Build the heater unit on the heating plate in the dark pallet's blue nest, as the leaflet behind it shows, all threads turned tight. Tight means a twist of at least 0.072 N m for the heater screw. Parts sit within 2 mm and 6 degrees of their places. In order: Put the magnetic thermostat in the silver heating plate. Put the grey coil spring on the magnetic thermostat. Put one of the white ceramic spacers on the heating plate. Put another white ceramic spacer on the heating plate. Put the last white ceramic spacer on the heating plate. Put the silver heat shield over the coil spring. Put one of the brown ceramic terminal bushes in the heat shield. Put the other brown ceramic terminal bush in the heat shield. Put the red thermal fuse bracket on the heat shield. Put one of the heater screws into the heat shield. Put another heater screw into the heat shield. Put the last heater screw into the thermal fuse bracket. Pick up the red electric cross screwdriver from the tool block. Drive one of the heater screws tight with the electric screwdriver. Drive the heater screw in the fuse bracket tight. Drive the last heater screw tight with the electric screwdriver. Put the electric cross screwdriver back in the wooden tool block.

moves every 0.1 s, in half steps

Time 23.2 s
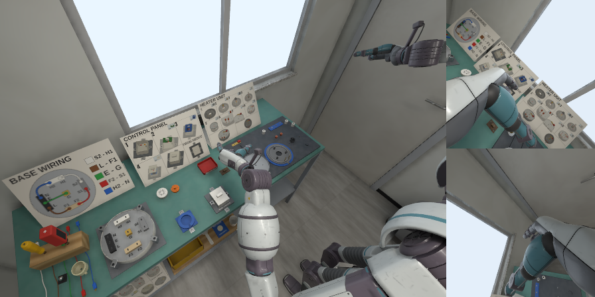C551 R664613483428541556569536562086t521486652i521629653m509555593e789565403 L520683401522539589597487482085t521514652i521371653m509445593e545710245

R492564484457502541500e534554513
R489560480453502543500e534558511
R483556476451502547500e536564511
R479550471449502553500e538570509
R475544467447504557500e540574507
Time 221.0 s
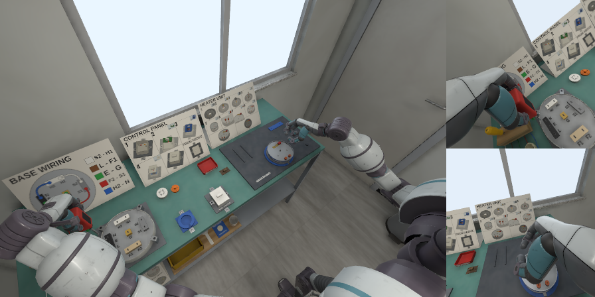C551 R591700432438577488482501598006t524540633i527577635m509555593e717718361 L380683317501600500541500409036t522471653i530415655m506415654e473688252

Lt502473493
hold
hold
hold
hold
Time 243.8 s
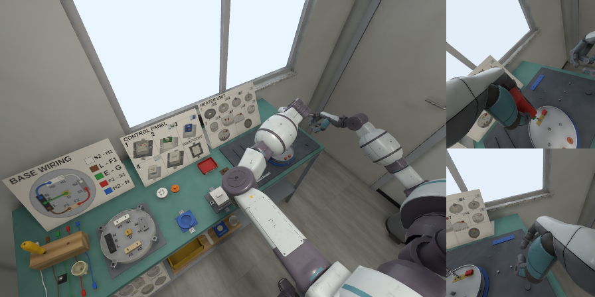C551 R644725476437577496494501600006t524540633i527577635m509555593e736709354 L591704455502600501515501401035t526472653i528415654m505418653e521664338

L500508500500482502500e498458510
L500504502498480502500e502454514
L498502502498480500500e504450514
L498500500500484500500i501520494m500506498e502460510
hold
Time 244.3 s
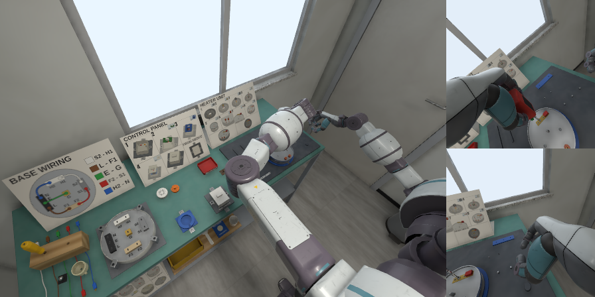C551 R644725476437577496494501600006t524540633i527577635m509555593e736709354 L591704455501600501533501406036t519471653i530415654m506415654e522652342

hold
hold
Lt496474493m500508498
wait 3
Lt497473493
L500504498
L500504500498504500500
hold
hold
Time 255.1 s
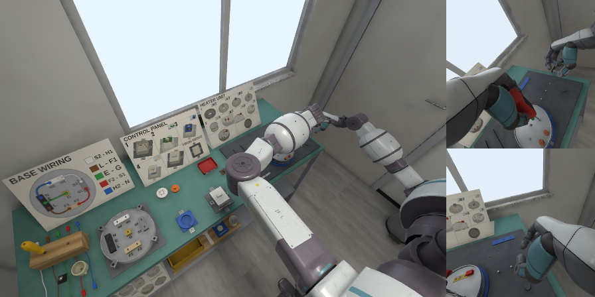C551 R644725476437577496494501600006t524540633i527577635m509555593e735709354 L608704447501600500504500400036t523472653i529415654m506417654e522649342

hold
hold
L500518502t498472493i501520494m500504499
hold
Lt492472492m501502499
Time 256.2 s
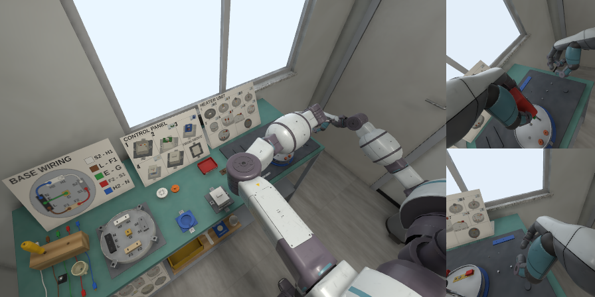C551 R644725476437577496494501600006t524540633i527577635m509555593e736709354 L608704447501600501511500401035t529472653i528415654m506419653e522649343

L500504500500474500500
L498500500500476500500
L500500500500484502500
Lt500472493m500507498
hold
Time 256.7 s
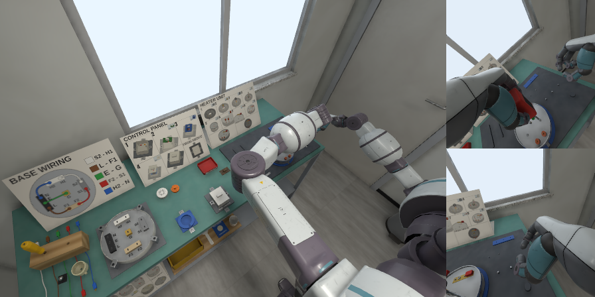C551 R644725476437577496494501600006t524540633i527577635m509555593e736709354 L608704447500600501525501403036t524472653i529415655m506416654e526649344

Lt502473493
hold
Lt503472492m500508497
hold
Lt504472492
L500500500
L500498500
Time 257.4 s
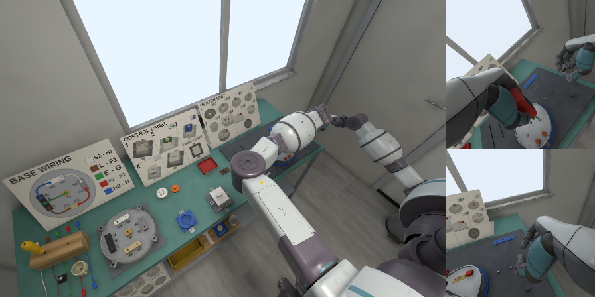C551 R644725476437577496494501600006t524540633i527577635m509555593e736709354 L608704447500600501525501403036t525472653i529414655m506417654e526649344

L500496500
L498494500500506498500t504472493
L498496500500510498500
hold
hold
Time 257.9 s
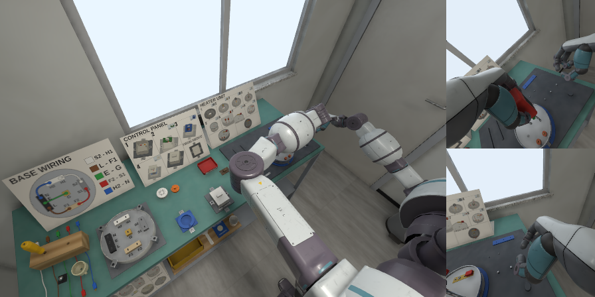C551 R644725476437577496494501600006t524540633i527577635m509555593e736709354 L608704447501600501520500402035t527472654i529414655m506417654e525649344

hold
Lt504472492
hold
hold
L500490498
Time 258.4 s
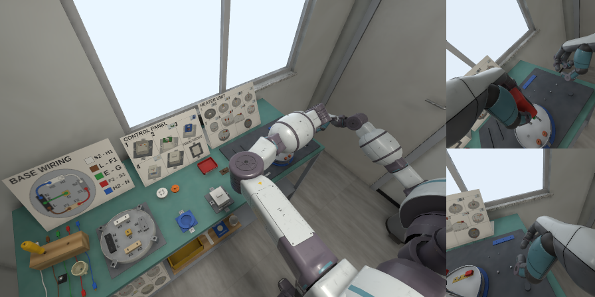C551 R644725476437577496494501600006t524540633i527577635m509555593e735709354 L608704447501600501520500402035t528472654i529414655m506418653e525649344

L500482498e500484502
L500482500
hold
hold
hold
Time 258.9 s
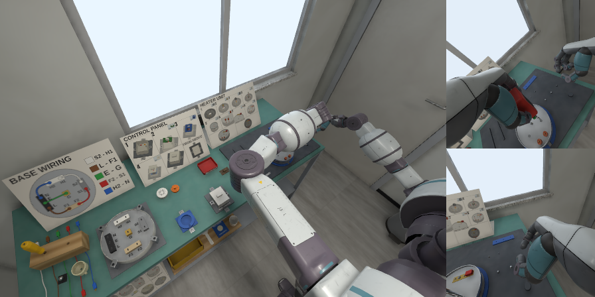C551 R644725476437577496494501600006t524540633i527577635m509555593e735709354 L608701447501600501521500402035t529472654i529414655m506418653e524647344

hold
hold
hold
R500484492500498500500 L500480498
R500464484500496502500 L500458500
R503438476500492502500 L500430500
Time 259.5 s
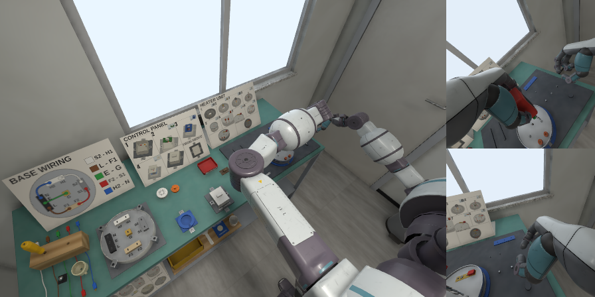C551 R644722475436577495493500600006t524540633i527577635m509555593e737708354 L608698447501600501521500402035t529472654i529414655m506418653e524646344

R501428468500490500500 L500416498e500448506
R503422468500490500500 L500410498t504472492e498416506
R501428470498490500500 L500414500e500412504
R501442476498492502500 L500432500e502440504
R500460484498494502500 L500454500e502470502
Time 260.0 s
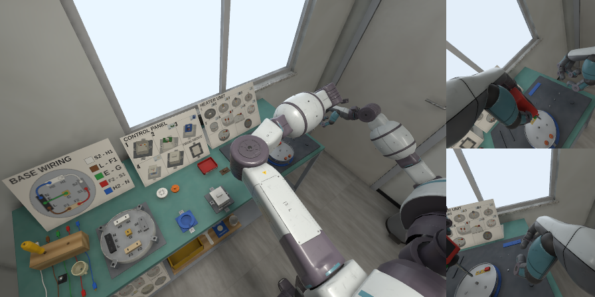C551 R644704468437577491486500599006t524540633i527577635m509555593e742701355 L608677447501600501521501402035t531472654i529414655m506418653e524629345

R500480492 L500478500
R500490498500498500500
L500498500
hold
L500496500
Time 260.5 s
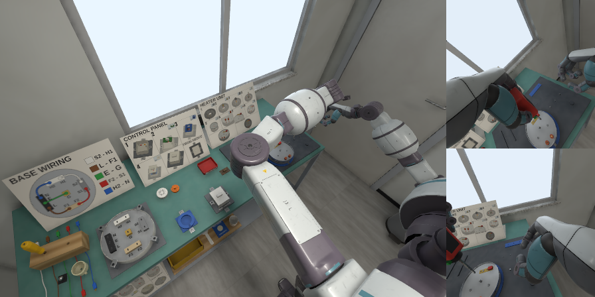C551 R644701466437577489484501599006t524540633i527577635m509555593e743700356 L608675447501600500521500402035t531472654i529414655m506419653e524628345

L496496500
R500500500 L486494502t501472492i500521494m500505498
L472488505e486508494
L456484509e478514489
L440482510e470518485
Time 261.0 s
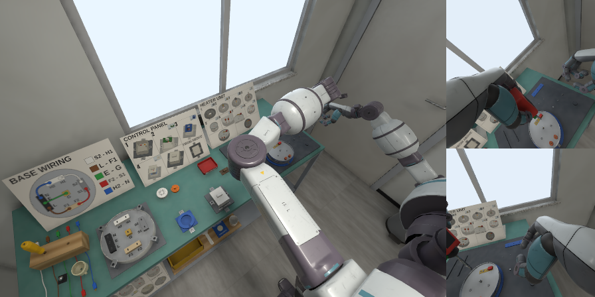C551 R645701466437576489484501599006t524540633i527577635m509555593e743700356 L603673448501600501521500402035t531472654i529414655m506418653e521629344

L424478512e462520481
L408476512e457526475
L392476509e451532469
L376476505e445534463
L360480500e439538456
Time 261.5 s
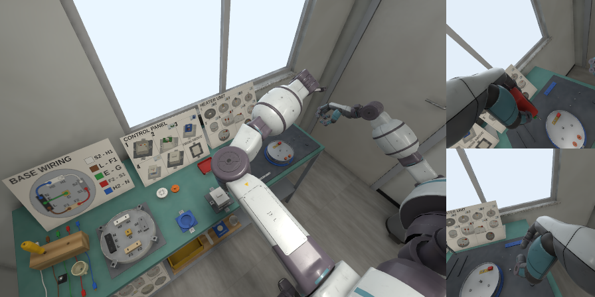C551 R644701467436576489484501599006t524540633i527577635m509555593e743700356 L578667451501600501520500402035t531472654i529414655m506418653e510636336

L346486496e435544450
L332490488e433546442
L318494479t500472492e434548434
L307498467500500500500e434552426
L299506455e434556420
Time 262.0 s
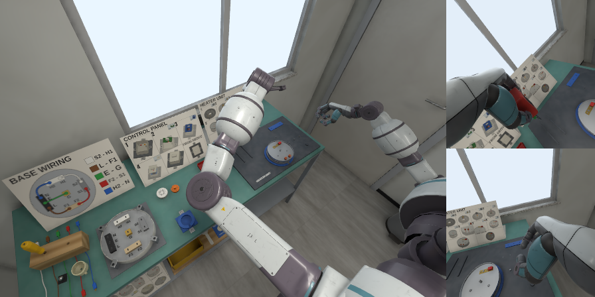C551 R644701467436576489484501599006t524540633i527577635m509555593e743700356 L534665447501600501520501402035t530472654i529414655m506418653e493648321

L291514441e436556414
L286518427e440556406
L282518410e445552401
L283524396498498500500e449552397
L283528380e453548393
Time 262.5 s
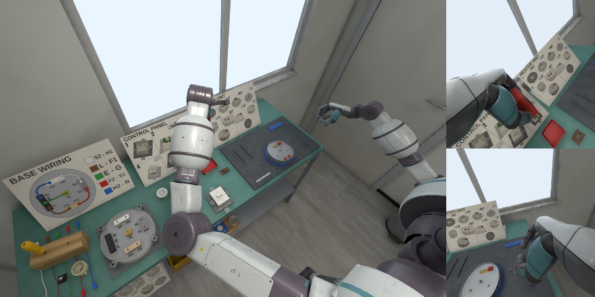C551 R644701467436576489484501599006t524540633i527577635m509555593e743700356 L485669429502600501520501402035t530471654i529414655m506418653e478663296

L287530365e459544389
L294526347500500500500e463538385
L302526335e469532387
L316524329498498500500e475524393
L334516328e479514399
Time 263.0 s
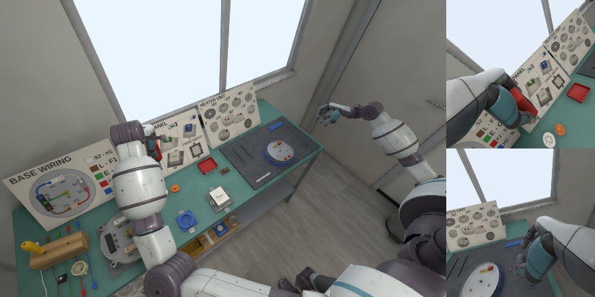C551 R644701466436576489484501599006t524540633i527577635m509555593e743700356 L427678387503600501521501402035t530471654i529414655m506418653e469673267

L352512328e482508406
L368510331498500500500e486504414
L384502339e488496424
L400496349e490490434
L417494362e491488442
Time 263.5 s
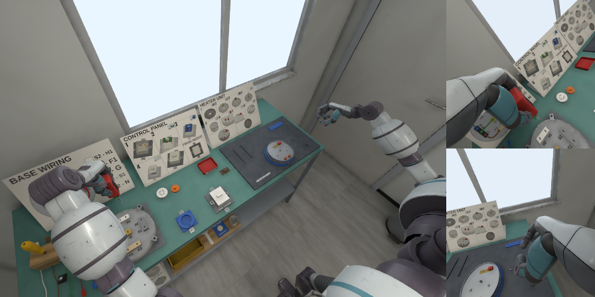C551 R644701466436576489484501599006t524540633i527577635m509555593e743700356 L394680344503600501521501402035t530471654i529414655m506418653e466673245

L433492378e493486452
L447488399498500500500e493484462
L460490421e495484472
L475494445e496488482
L485492470e496492490
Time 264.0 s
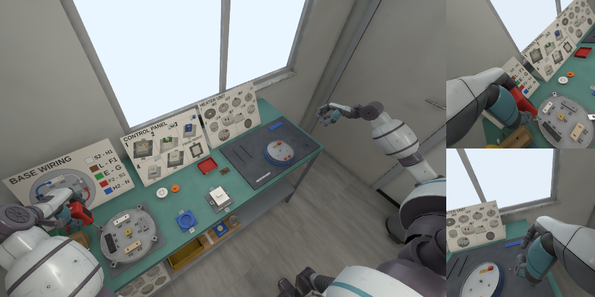C551 R644701466436577489484501599006t524540633i527577635m509555593e743700356 L381678319503600501521501402035t530471654i529414655m506418653e465671235

L494496488
hold
hold
hold
hold
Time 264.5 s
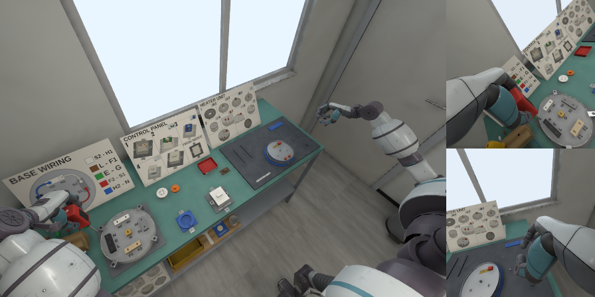C551 R644701466437577489484501599006t524540633i527577635m509555593e743700356 L380678317503600500521500402035t530471654i529414655m506418653e464670234

hold
B500501500
B500506500
B500512500
B500519500
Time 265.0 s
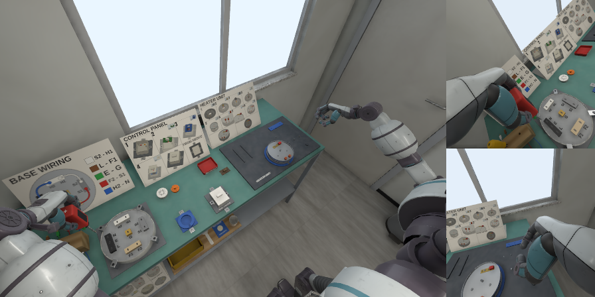C551 R642702465436576489484501599006t524540633i527577635m509555593e741700354 L378678316502600500521500402035t530471654i529414655m506418653e462670233

B500525500
B501531500
B501534500
B501536500
B500536499
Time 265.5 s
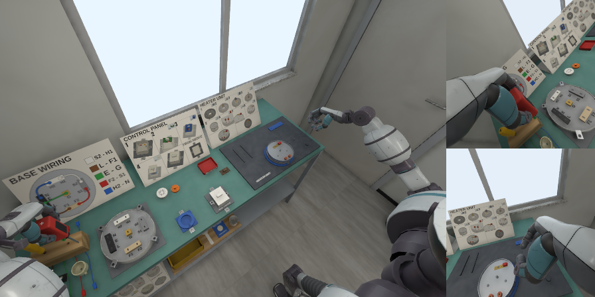C551 R628701455437577489484501599006t524540633i527577635m509555593e728700346 L363678306503600500521500402035t530471654i529414655m506418653e450670224

B500535499
B500533500
B500530500
B501525500
B501518500
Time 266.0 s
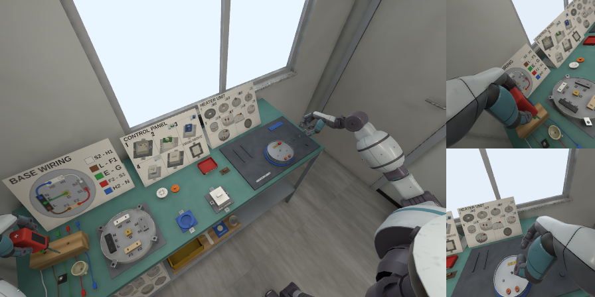C551 R615701446437577489484501599006t524540633i527577635m509555593e715700336 L350678297503600501521500402035t530471654i529414655m506418653e436670215

B500512500
hold
hold
hold
hold
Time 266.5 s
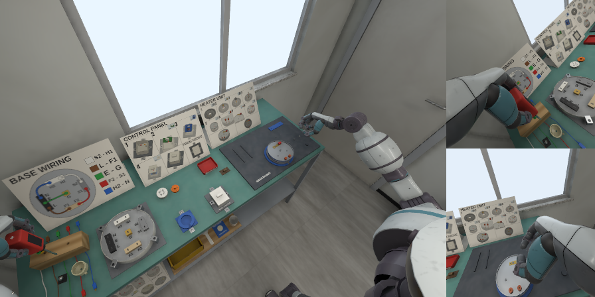C551 R615701445436577489484501599006t524540633i527577635m509555593e713700334 L350678297503600500521500402035t530471654i529414655m506418653e434670214

hold
hold
hold
hold
hold
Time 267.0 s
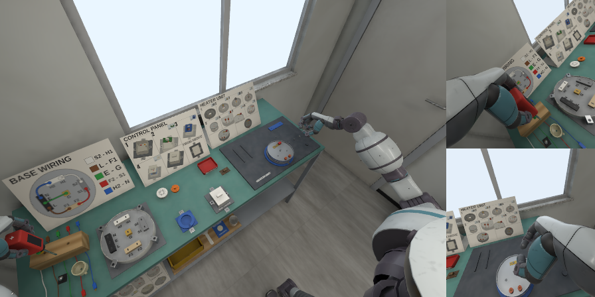C551 R614701445437577489484501599006t524540633i527577635m509555593e713700334 L349678297503600500521500402035t530471654i529414655m506418653e434670213

hold
hold
L492510518
L481522538
L472536561
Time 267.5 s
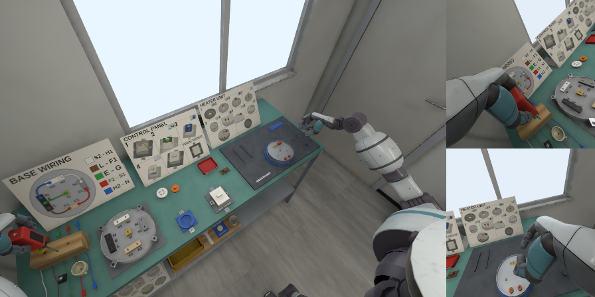C551 R614701445437577489484501599006t524540633i527577635m509555593e713700334 L347681301503600500521500402035t530472654i529414655m506418653e433670217

L468540569
L474544559
L483544538
L492540516
L498534502
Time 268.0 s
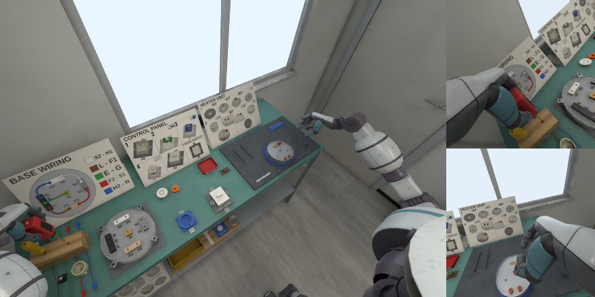C551 R614701445437577489484501599006t524540633i527577635m509555593e713700335 L342693312503600500521499402035t530471654i529414655m506418653e434668230

L498520498
hold
L500498502
hold
hold
